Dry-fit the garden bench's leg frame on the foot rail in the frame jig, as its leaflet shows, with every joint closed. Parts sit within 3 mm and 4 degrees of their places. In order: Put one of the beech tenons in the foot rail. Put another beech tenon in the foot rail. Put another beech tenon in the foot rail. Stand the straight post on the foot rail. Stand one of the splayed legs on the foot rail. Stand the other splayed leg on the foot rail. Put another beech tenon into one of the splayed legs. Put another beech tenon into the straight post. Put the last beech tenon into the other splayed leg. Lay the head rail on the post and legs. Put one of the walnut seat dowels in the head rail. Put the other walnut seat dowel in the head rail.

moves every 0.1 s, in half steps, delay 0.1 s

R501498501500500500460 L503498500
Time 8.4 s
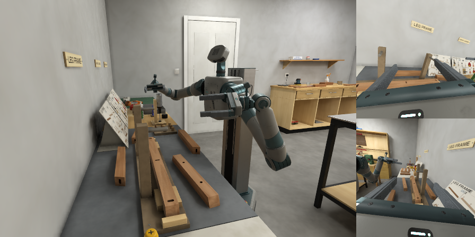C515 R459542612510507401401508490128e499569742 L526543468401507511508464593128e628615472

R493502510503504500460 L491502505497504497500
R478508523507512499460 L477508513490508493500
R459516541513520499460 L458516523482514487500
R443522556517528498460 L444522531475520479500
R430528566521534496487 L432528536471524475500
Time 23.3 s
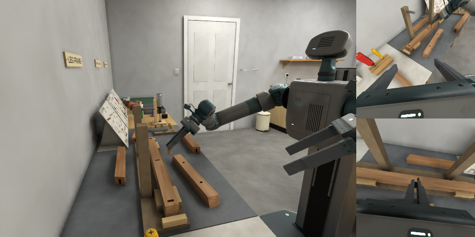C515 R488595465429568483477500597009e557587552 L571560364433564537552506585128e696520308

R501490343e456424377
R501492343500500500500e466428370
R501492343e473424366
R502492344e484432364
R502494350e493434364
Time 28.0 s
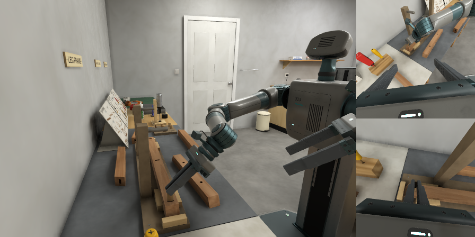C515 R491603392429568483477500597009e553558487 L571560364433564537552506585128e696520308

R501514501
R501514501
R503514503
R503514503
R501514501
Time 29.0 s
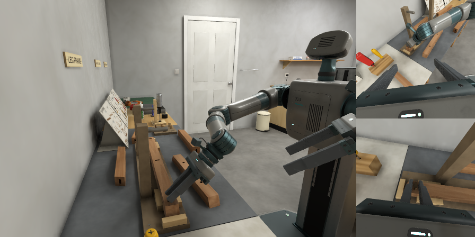C515 R491609391429568483477500597026e554561487 L571560364433564537552506585128e696520308

hold
R501498504
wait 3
R517470506
R532444514
R548422540
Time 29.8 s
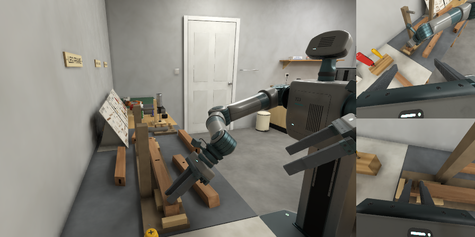C515 R491609392429568483477499597026e554562487 L571560364433564537552506585128e696520308

R554422570
R546442608
R530462634500500500508
R514484652
R504496659
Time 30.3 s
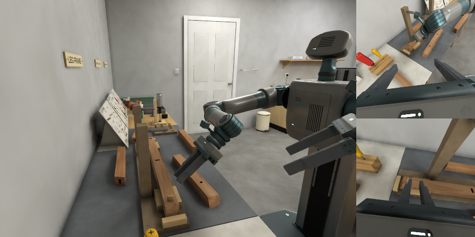C515 R499597405428568483476500597026e548557502 L571560364433564537552506585128e696520308

R498504661
R495504664
R495506664e501502658
R494506665
R495506664
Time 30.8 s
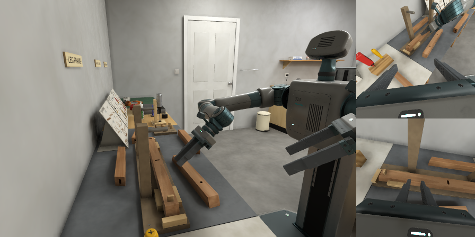C515 R499597434428567483476500597034e545559531 L571560364433564537552506585128e696520308

R495506664
R494504663
R494504663e545492653
R494504663
R495506661
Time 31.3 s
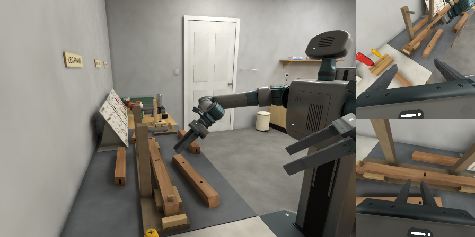C515 R497598465428568483476500597034e550559561 L571560364433564537552506585128e696520308

R495506661
R495504661
R494502663e588480637
R495504661e594476629
R495504661e600472623
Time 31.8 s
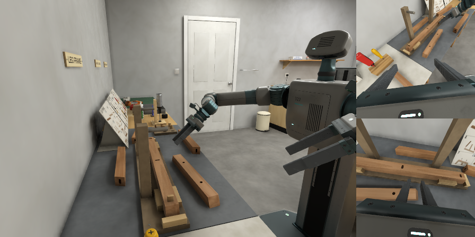C515 R496599495429568483476500597034e564557590 L571560364433564537552506585128e696521308

R495504661e604474614
R495504661e607472605
R495504661
R495504661
R495504661
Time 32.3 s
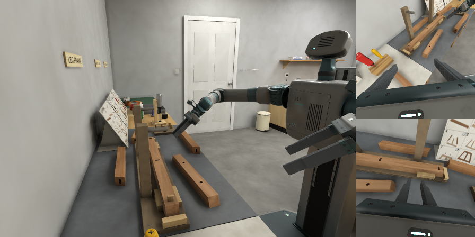C515 R494600526429568483476500597034e584552612 L571560364433564537552506585128e696520308

R494502663
R494502663500500500500
R494502660
R495502661
R494502660
